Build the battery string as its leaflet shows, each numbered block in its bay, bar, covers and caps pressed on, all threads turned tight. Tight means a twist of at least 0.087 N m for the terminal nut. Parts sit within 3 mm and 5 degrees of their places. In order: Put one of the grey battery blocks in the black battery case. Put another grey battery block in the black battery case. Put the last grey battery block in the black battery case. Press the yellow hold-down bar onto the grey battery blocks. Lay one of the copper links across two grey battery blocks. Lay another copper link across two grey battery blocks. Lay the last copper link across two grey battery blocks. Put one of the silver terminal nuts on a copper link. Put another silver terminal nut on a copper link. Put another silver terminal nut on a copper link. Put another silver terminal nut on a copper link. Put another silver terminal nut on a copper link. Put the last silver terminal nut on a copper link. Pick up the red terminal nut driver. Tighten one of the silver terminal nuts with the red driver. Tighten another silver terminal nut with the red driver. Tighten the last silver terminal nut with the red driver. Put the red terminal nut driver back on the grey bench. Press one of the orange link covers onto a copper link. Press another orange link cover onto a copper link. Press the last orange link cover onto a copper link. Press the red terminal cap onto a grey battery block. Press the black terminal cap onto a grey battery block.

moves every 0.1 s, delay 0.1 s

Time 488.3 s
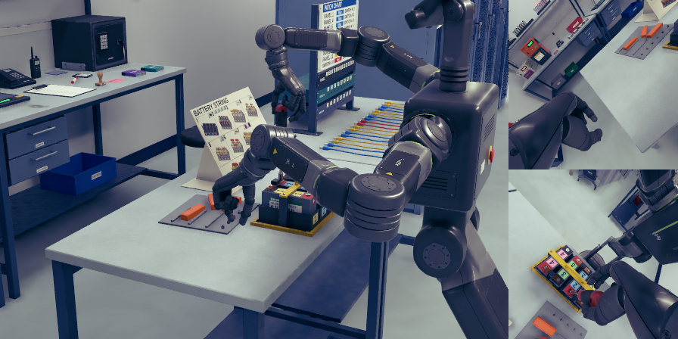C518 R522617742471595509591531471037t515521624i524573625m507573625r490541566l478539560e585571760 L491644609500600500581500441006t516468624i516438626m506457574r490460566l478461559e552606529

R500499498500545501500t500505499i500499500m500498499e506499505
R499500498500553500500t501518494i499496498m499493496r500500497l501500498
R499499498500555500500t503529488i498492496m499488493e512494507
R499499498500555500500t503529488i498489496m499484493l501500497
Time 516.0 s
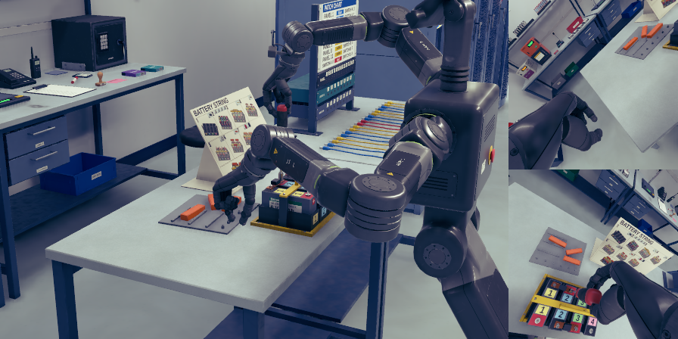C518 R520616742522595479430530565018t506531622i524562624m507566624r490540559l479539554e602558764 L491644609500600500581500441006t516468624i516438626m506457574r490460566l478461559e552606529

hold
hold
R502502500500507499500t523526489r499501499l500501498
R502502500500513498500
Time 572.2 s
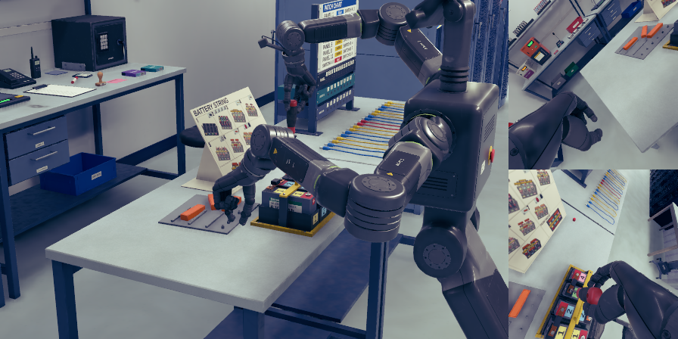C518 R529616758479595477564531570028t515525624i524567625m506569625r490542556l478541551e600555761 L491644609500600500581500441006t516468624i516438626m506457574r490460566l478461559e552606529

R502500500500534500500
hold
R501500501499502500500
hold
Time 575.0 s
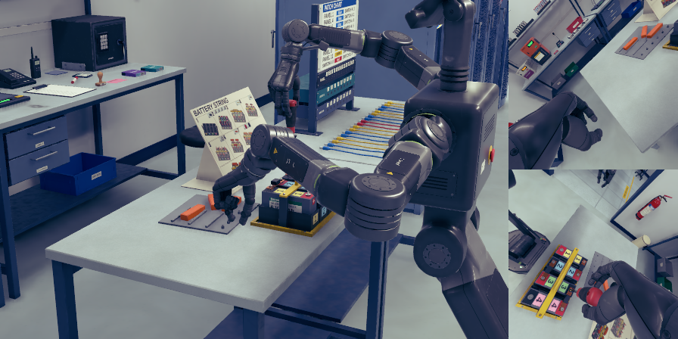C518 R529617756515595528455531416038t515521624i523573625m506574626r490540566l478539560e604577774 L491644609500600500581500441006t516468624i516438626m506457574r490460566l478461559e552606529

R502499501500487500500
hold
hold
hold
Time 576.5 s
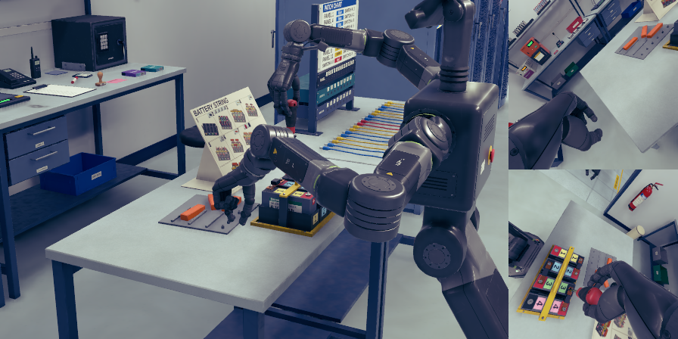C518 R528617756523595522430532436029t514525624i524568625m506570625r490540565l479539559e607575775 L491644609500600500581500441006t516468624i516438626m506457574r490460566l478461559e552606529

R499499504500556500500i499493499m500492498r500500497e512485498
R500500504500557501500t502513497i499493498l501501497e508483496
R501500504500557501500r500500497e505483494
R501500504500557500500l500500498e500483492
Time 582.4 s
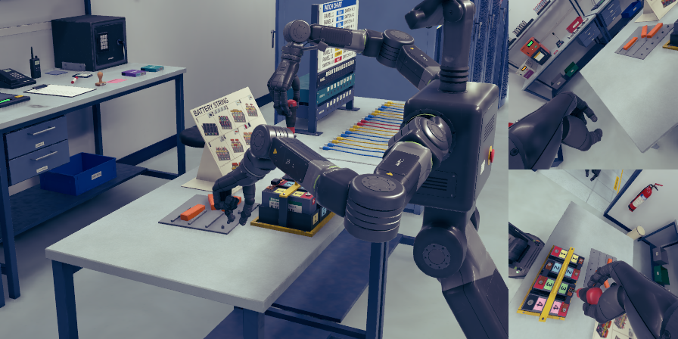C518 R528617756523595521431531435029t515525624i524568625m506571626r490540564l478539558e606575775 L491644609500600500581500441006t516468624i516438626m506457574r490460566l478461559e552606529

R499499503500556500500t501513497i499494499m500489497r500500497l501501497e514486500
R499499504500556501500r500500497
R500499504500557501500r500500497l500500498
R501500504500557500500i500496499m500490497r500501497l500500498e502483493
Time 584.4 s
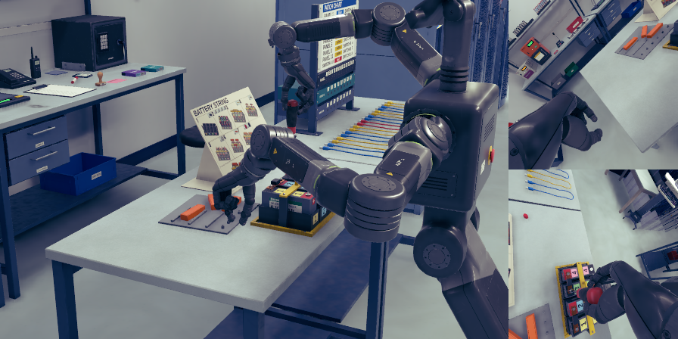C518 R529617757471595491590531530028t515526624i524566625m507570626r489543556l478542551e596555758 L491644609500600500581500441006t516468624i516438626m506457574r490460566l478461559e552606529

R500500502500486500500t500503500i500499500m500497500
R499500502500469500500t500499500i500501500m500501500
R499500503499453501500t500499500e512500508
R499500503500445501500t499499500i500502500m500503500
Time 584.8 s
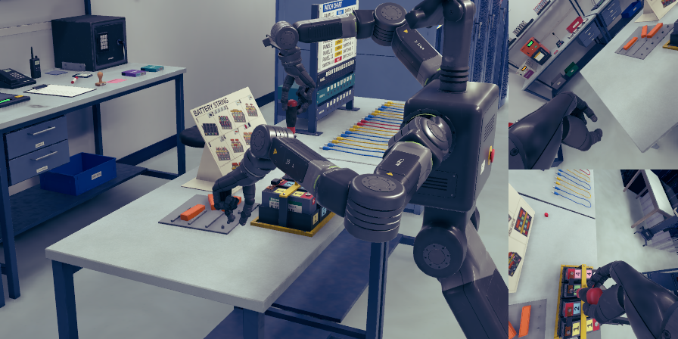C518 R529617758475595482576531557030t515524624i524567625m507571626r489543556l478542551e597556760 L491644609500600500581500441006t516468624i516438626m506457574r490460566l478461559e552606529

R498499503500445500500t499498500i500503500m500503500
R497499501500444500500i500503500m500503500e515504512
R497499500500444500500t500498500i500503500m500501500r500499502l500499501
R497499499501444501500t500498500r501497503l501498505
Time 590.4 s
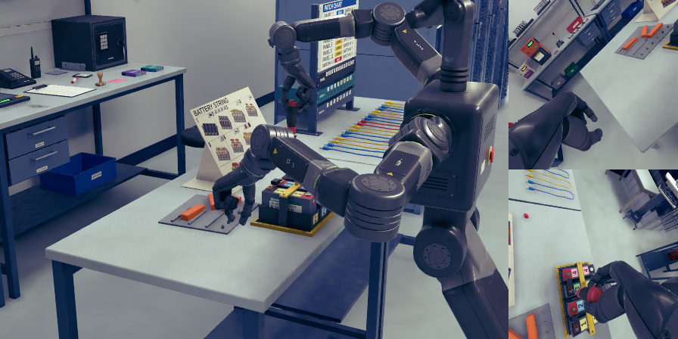C518 R529617758471595490590531530024t515528624i523566624m505569625r490543556l478542551e596555758 L491644609500600500581500441006t516468624i516438626m506457574r490460566l478461559e552606529

R501499501500498500500t500508498i500496499m500495498
R501499501500495500500t500499500i500501500m500501500
R501500501500490500500i500501500m499501500
R501500502500483500500t500499500i500502500m500502500
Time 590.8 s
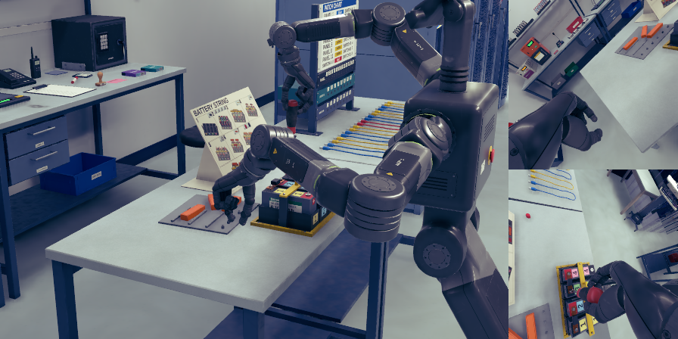C518 R529617758471595489589531533026t514527624i523567625m505570625r490543556l478542551e596555759 L491644609500600500581500441006t516468624i516438626m506457574r490460566l478461559e552606529

R500499503500468500500t500499500i500502500m500502500
R499499503500454501500t500494500i500505500m500505500r500499501l500499501e512500508
R498500502500447500500i500506500m500503500r500499502l500500503
R498499502500445500500i500504500m501501499r500498506l500499504e515502511
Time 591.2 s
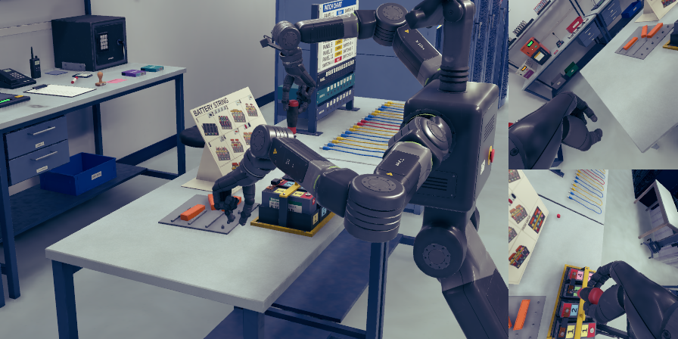C518 R529617758478595478566531568032t514524624i523570625m505573626r490543556l478542551e599556761 L491644609500600500581500441006t516468624i516438626m506457574r490460566l478461559e552606529

R498500501500445500500i500500501m501499500r500499504l501498506
R498499500500445500500r500498506
R498500500500445500500i500499500r500499505l501500502e516510514
R498499499500444501500l500500502
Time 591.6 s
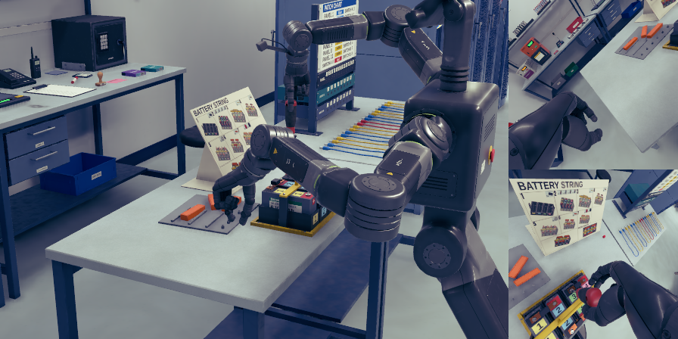C518 R528617758501595469498531595038t514520624i523573626m506574625r490541562l478540557e606558766 L491644609500600500581500441006t516468624i516438626m506457574r490460566l478461559e552606529

R498499498500445501500r500500502e514512513
R499499498500445500500r500500501
R499499498500445500500
R500500498500446500500l501499501e505516510
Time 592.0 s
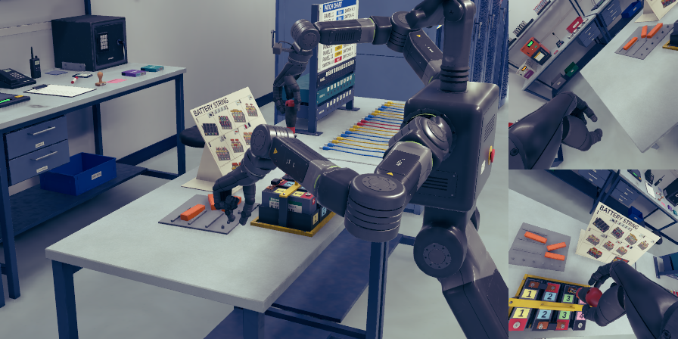C518 R528617757523595479429531563038t514520624i523573625m506573626r490540566l478540559e611563772 L491644609500600500581500441006t516468624i516438626m506457574r490460566l478461559e552606529

R501500497500445501500
R502499497500444501500
R502500497500445500500e493514503
R503500498500445500500
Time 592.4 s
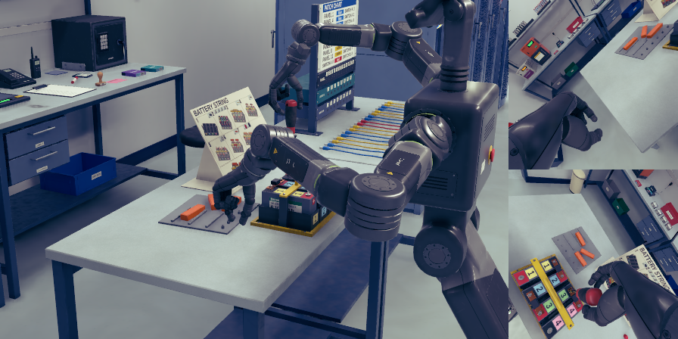C518 R528617757531595502405531493038t514520624i523573625m506573626r490540566l479539560e612571775 L491644609500600500581500441006t516468624i516438626m506457574r490460566l478461559e552606529

R503499498500444500500
R504499499500445500500e485510497
R504500499500445500500e483505494
R504500499500448500500
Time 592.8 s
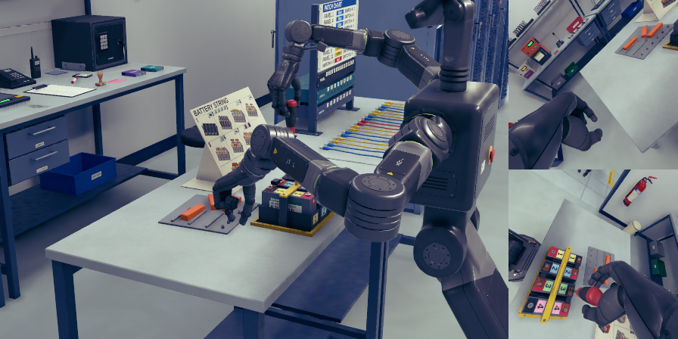C518 R528617757520595524439531427038t514520624i523573625m506573626r490540566l479539560e606575775 L491644609500600500581500441006t516468624i516438626m506457574r490460566l478461559e552606529

R503499500500467500500
R502499501500487500500
hold
hold
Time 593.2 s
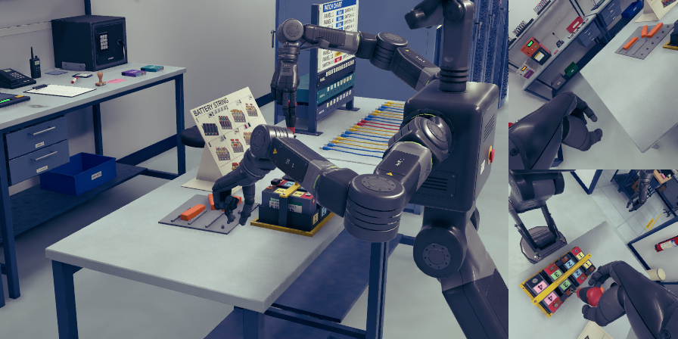C518 R529617756506595530481531407038t514520624i523573625m506573626r490540566l479539560e601577773 L491644609500600500581500441006t516468624i516438626m506457574r490460566l478461559e552606529

R501499501500506500500t501502501i500499501m500497500
R500499500500514500500t501508501i500493501m500491500
R499499501500529500500t500512500i500489500m500489500
R498499501500544500500t500506499i500496499m500497499l500500499e517493505
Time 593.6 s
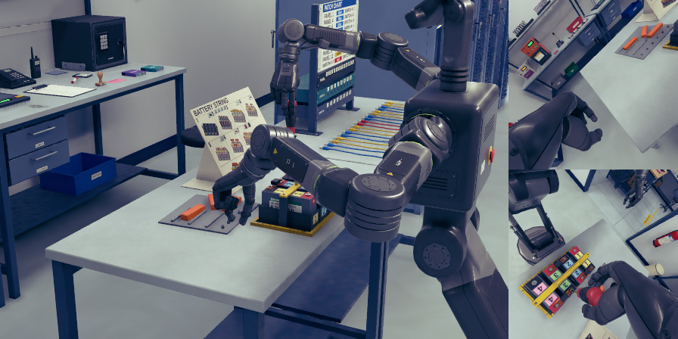C518 R529617756509595530473531409033t515522625i523571626m506570626r490540566l479539560e602577774 L491644609500600500581500441006t516468624i516438626m506457574r490460566l478461559e552606529

R498500502500551501500t502518494i499493497m500493496r500500498l500501498
R499500503500552501500t505531488i498488495m500487493r500500497l501500497e517488503
R499499503500553500500t506534486i498484495m499483493r500500497l501500497
R499499503500554500500t506533487i498484495m499481493r500500497l501500497
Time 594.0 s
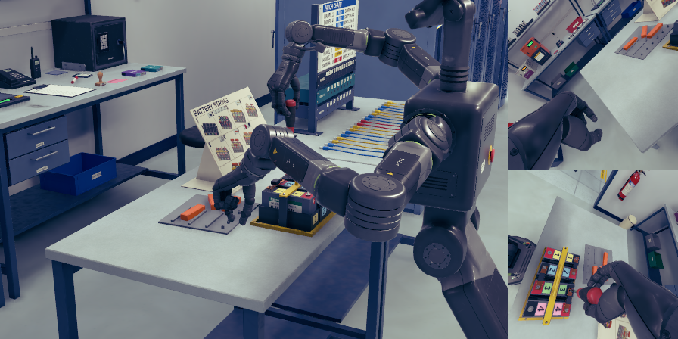C518 R528617757525595518421531446026t514527624i524567625m506568625r490540564l479539558e609574775 L491644609500600500581500441006t516468624i516438626m506457574r490460566l478461559e552606529

R500499503500553500500m499481492r500500497e509486497
R501499504500553500500m499480492r500500497l500500498
R501499504500553500500r500500497l500500498e502483493
R502499504500553500500t510533487l500500498e498482491
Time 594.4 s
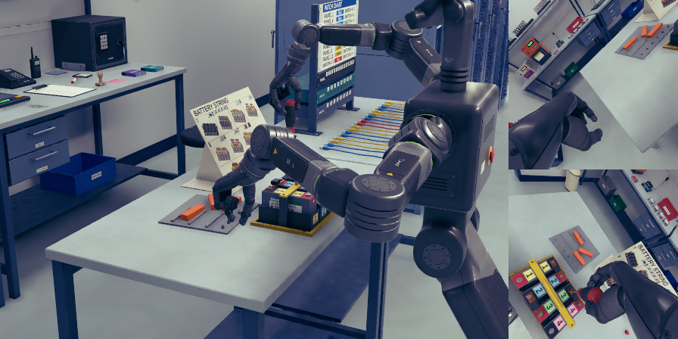C518 R528617757530595495406531516025t511527624i524566625m507569625r490540561l479539555e612568774 L491644609500600500581500441006t516468624i516438626m506457574r490460566l478461559e552606529

R502500503500553500500e494483489
R503500503500554500500t512533487r500501498l500501498
R503499503499554499500e487486486
R504499503499551499500t513533487
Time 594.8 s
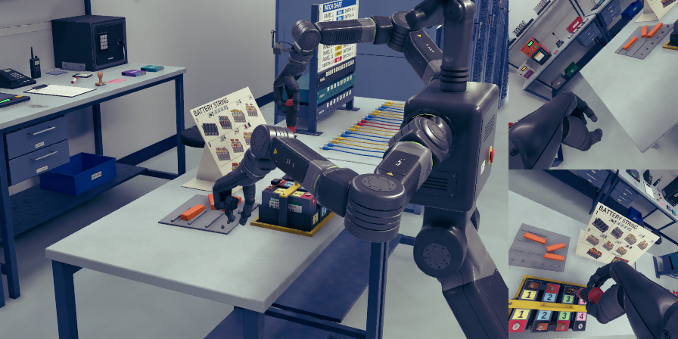C518 R528617757518595475443530577024t510528624i524565625m506569625r490540558l479540553e611561770 L491644609500600500581500441006t516468624i516438626m506457574r490460566l478461559e552606529

R503499502500533499500t514533486r499501499l500501499
hold
R501499501500503500500t517533486m499480491r499502499l500501499
hold
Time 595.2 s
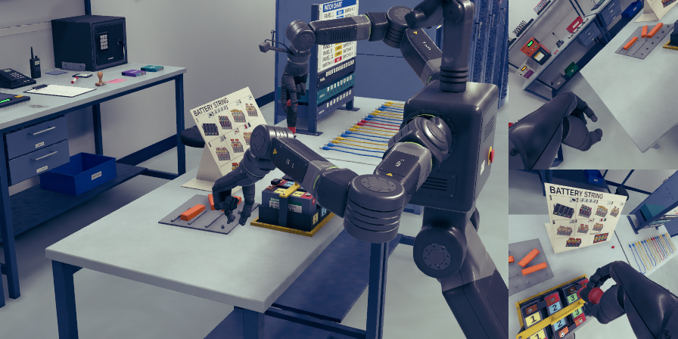C518 R528617758505595470484530594024t508528623i524564625m507569625r490541557l478541551e607558767 L491644609500600500581500441006t516468624i516438626m506457574r490460566l478461559e552606529

R502499501t518533486m498479491
hold
Rt519533486
R502499501499504499500
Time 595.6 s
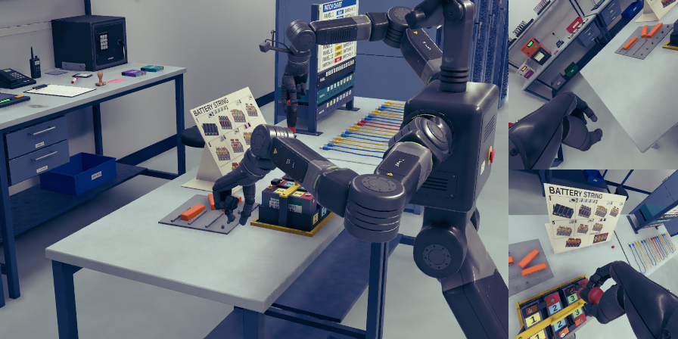C518 R528617758504595470484530594024t509528623i525564625m506569625r490542556l478542551e607558767 L491644609500600500581500441006t516468624i516438626m506457574r490460566l478461559e552606529

R502499501499509499500
R502500501500517500500
R503500501500524500500e493494493
R504500501499528500500i496484495m500482492
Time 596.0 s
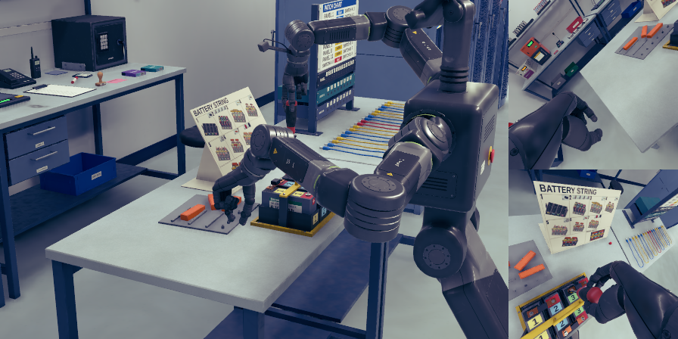C518 R528617758501595469496531595024t514527624i525566625m505567625r490542556l478542551e606558766 L491644609500600500581500441006t516468624i516438626m506457574r490460566l478461559e552606529

R503500501499530500500
R503500501500524499500
R502500501500512499500
hold
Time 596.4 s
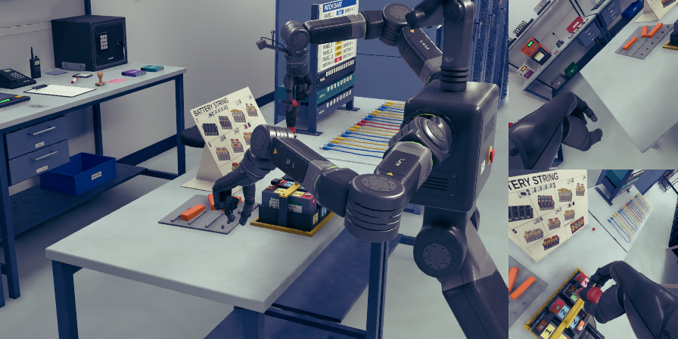C518 R528617758489595471531530590024t514527624i524566625m505567625r490542556l478542551e603556764 L491644609500600500581500441006t516468624i516438626m506457574r490460566l478461559e552606529

hold
hold
R501500501499499500500t508518495i498492498m501490497
R501500501499496500500t499500500i500499500m500499500
R501500501499492500500t500499500i500501500m500501500
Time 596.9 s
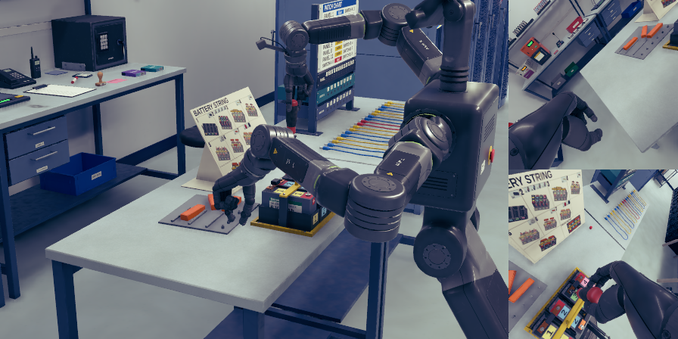C518 R528617758489595472532530590025t514527624i524566625m505567625r490542556l478542551e603556763 L491644609500600500581500441006t516468624i516438626m506457574r490460566l478461559e552606529

R500500500500485500500t500499500i500502500m499502500e504499502
R499500500501470500500t501499500i500503500m500503500
R498500500501456500500t501498500i500503500m500503500
R498501500501449500500t501494500i500506500m501506500r500500503l500499503e515510513
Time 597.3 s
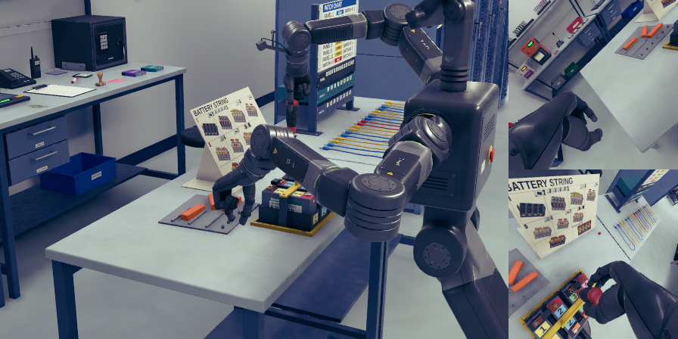C518 R528617758497595470509530595030t514524624i524569625m504569625r490542556l478542551e605557765 L491644609500600500581500441006t516468624i516438626m506457574r490460566l478461559e552606529

R498501499501448500500t501495500i500504500r500499504
R499500498501449501500t500498500m501503500r500498507l501498506
R499500498500448501500m501499500l501499503e513514513
R500500498500448501500t500501500r500500503
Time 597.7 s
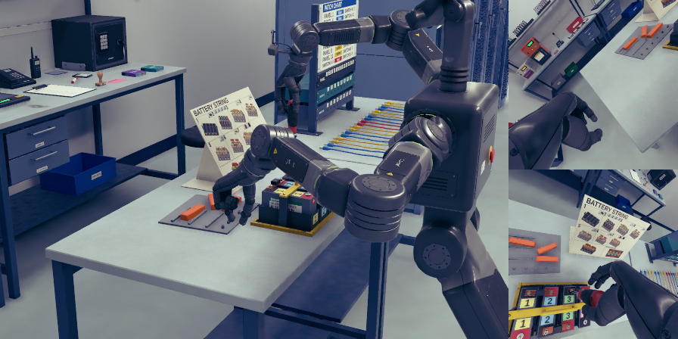C518 R528617757518596477442529576040t515520624i524573625m505575625r490541560l478540554e611562771 L491644609500600500581500441006t516468624i516438626m506457574r490460566l478461559e552606529

R500499498500449501500r500500502l500500502
R501499498500448501500r500500502e504516509
R501499498500448502500
R502499498500448502500r500500502l500500502
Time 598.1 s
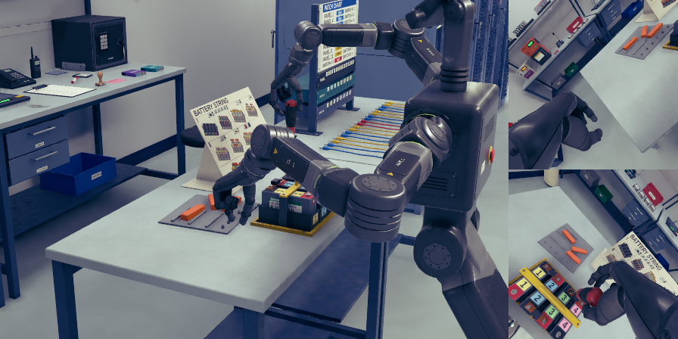C518 R528618757528596495406529515038t515520624i524573625m506573625r490541564l478539557e613568775 L491644609500600500581500441006t516468624i516438626m506457574r490460566l478461559e552606529

R503500498500451501500e493513503
R502500500500469501500l501500501
R501499500500488501500
R501500500500498500500
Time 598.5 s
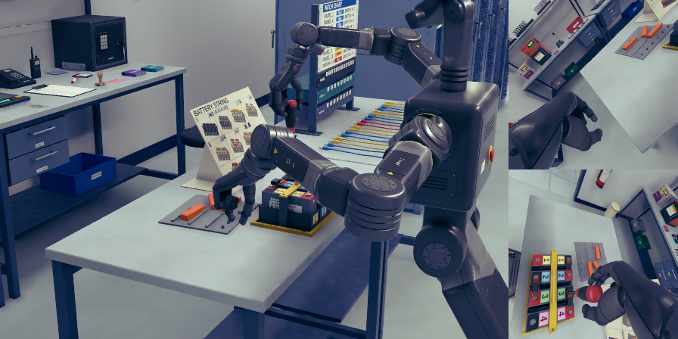C518 R528617757524596512414527456038t515520624i524573625m506573625r490541566l478539559e612573776 L491644609500600500581500441006t516468624i516438626m506457574r490460566l478461559e552606529

hold
hold
R501499501
hold
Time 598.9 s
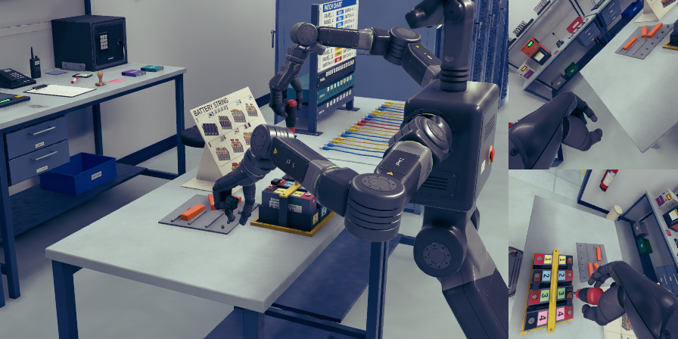C518 R528618757524596513415527454038t515520624i524573625m506573625r490541566l479539559e611574776 L491644609500600500581500441006t516468624i516438626m506457574r490460566l478461559e552606529

hold
hold
Rt501507500i497493500m498493500
Rt501508500i498495501m497494501
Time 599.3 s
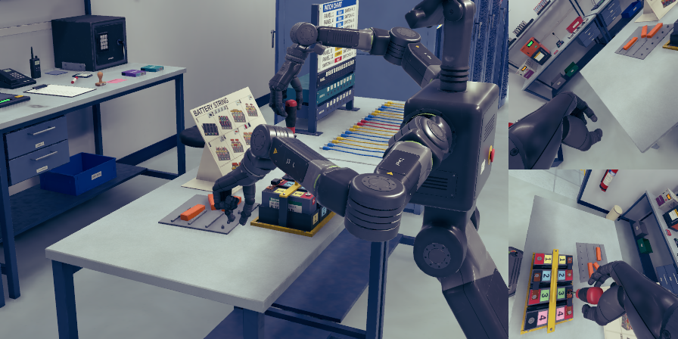C518 R528618757524596513415527454038t515520624i524573625m506573625r490541566l479539559e611574776 L491644609500600500581500441006t516468624i516438626m506457574r490460566l478461559e552606529

Rt501507500i499495500m498494501
Rt501507500i500494500m499494501
Rt501510499i500494500m499494501
Rt501513498m499494501
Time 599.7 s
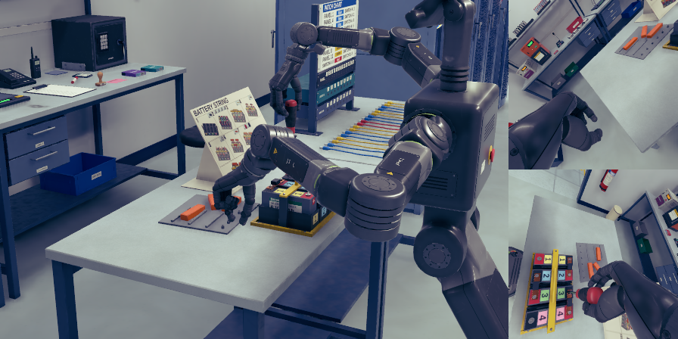C518 R528617757524596513415527454028t516525625i522568626m503568627r490541566l479539559e612574776 L491644609500600500581500441006t516468624i516438626m506457574r490460566l478461559e552606529

Rt501516497m500493500
Rt501517496m501492499
hold
hold
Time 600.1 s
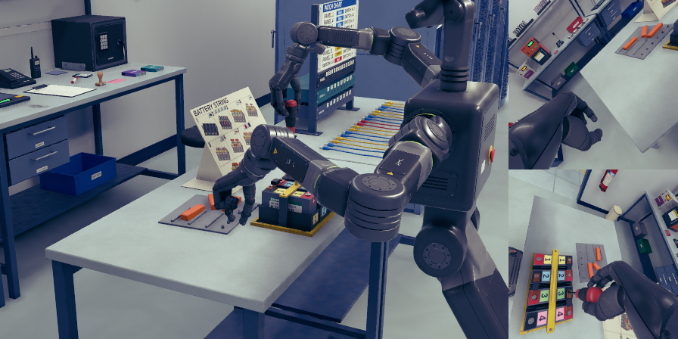C518 R528617757523596513415526454026t516526625i523568627m502567629r490541566l479539559e612574776 L491644609500600500581500441006t516468624i516438626m506457574r490460566l478461559e552606529

R502500501500497500500
R502499500500495499500
R501496501500496499500
R501494501
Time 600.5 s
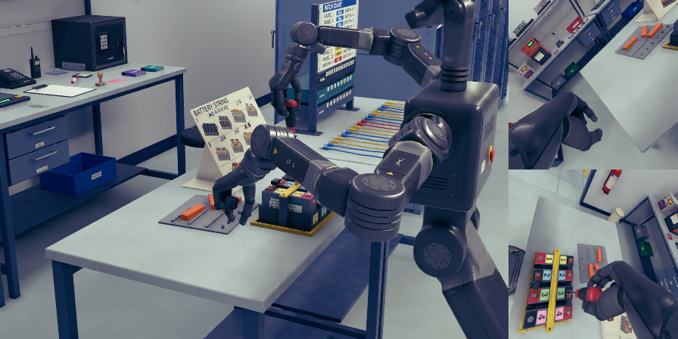C518 R528617756523596514417527450026t517527625i523568627m502567629r490541566l479539559e611574776 L491644609500600500581500441006t516468624i516438626m506457574r490460566l478461559e552606529

R501492500
R502492500
R502494500
R501496500
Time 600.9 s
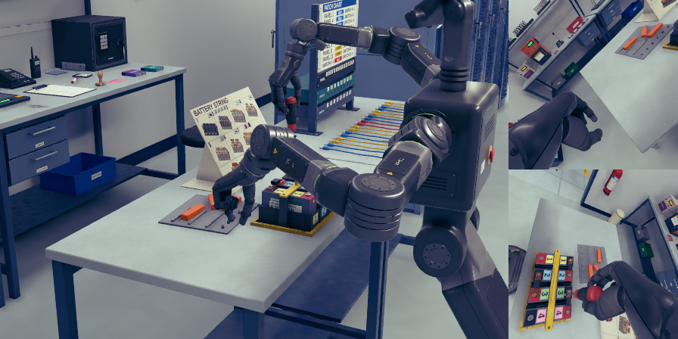C518 R528614757523596514418527450025t517528625i523569627m502567630r490541566l479539559e611573776 L491644609500600500581500441006t516468624i516438626m506457574r490460566l478461559e552606529

hold
hold
hold
hold
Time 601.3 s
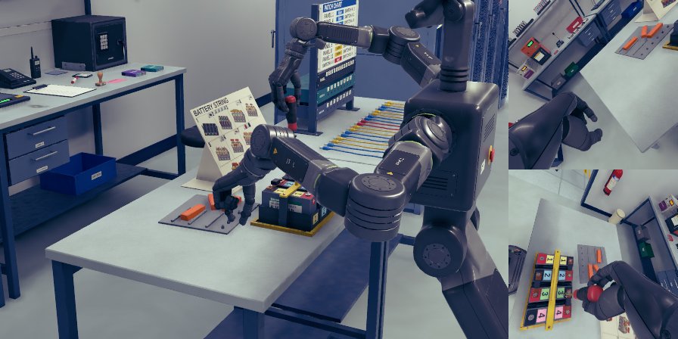C518 R528614757523596514418527450025t517528625i523569627m502568630r490541566l479539559e611573776 L491644609500600500581500441006t516468624i516438626m506457574r490460566l478461559e552606529

hold
hold
hold
hold
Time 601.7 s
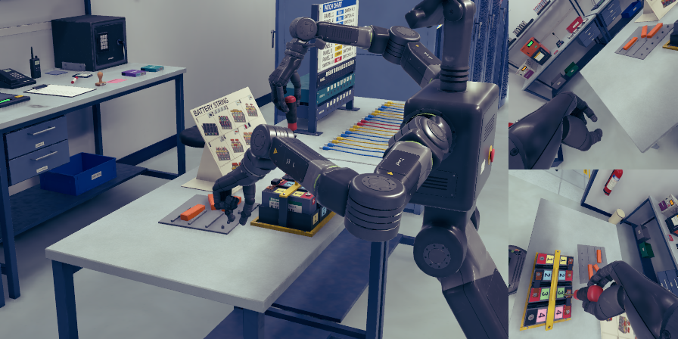C518 R528614757523596514418527450025t517528625i523569627m502568630r490541566l479539559e611573776 L491644609500600500581500441006t516468624i516438626m506457574r490460566l478461559e552606529

R502491503500501500500
R505484507500503500500
R510488519500510501500
R515498530500515500500
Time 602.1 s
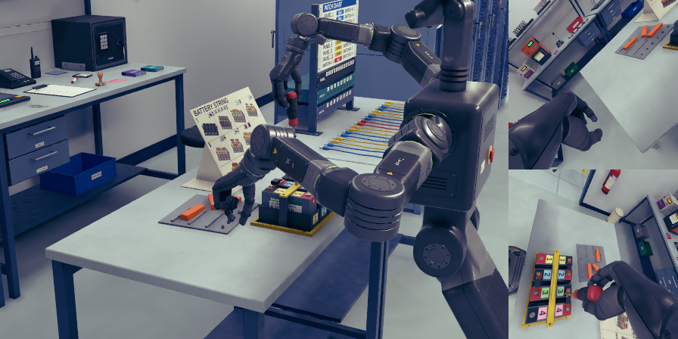C518 R529610758523596513416527453025t517528625i523569627m502568630r490541566l479539559e611572776 L491644609500600500581500441006t516468624i516438626m506457574r490460566l478461559e552606529

R517503534500517500500e522502507
R515503529500515500500e520501505
R510503518500509500500
R505504508500504500500
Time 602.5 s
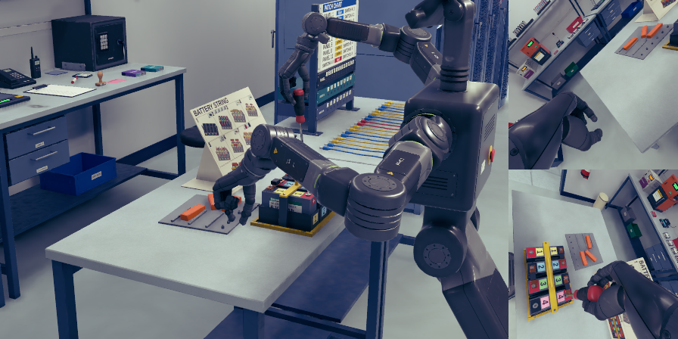C518 R535612771526596507408527473025t517528625i523569627m502568630r490541566l479539559e620573778 L491644609500600500581500441006t516468624i516438626m506457574r490460566l478461559e552606529

R501503502
hold
hold
hold
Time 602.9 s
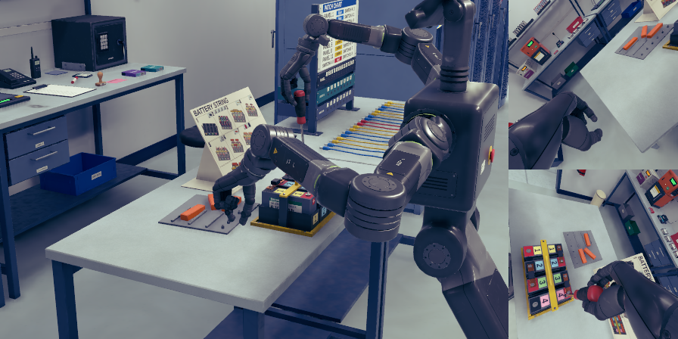C518 R536613772526596507407527474025t517528625i523569627m502568630r490541566l479539559e621574779 L491644609500600500581500441006t516468624i516438626m506457574r490460566l478461559e552606529

hold
hold
hold
hold
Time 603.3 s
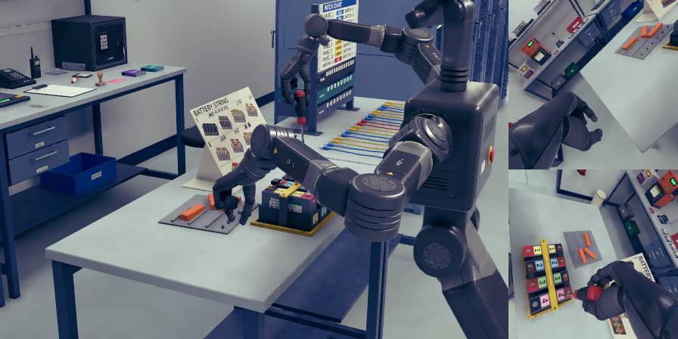C518 R536613772526596507407527474025t517528625i523569627m502568630r490541566l479539559e621574779 L491644609500600500581500441006t516468624i516438626m506457574r490460566l478461559e552606529

hold
hold
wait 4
R503498500501500506500
R506497500502499511500
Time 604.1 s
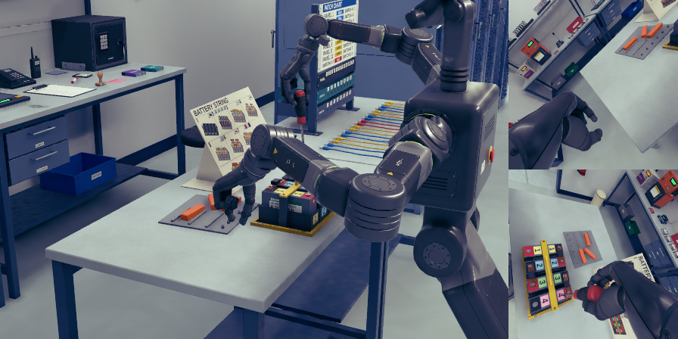C518 R536613772525597507407526474025t517529625i523569627m502568630r490541566l479539559e621574779 L491644609500600500581500441006t516468624i516438626m506457574r490460566l478461559e552606529

R506497500502499509500
hold
R500500500
hold
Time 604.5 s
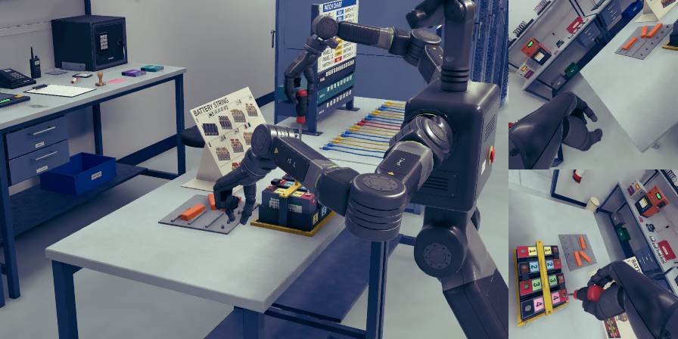C518 R537612772515598510405517474025t517529625i523569627m502568630r490541566l479539559e627576781 L491644609500600500581500441006t516468624i516438626m506457574r490460566l478461559e552606529

hold
hold
hold
hold
hold
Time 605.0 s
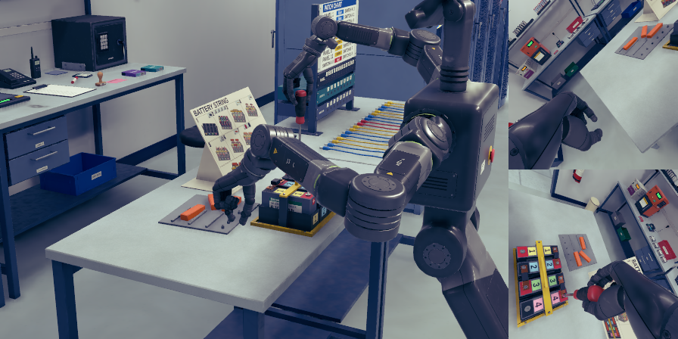C518 R537613772515598510405517474025t517529625i523569627m502568630r490541566l479539559e627576781 L491644609500600500581500441006t516468624i516438626m506457574r490460566l478461559e552606529

hold
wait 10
R500500501500499500500
R500501501500497500500
R500502500
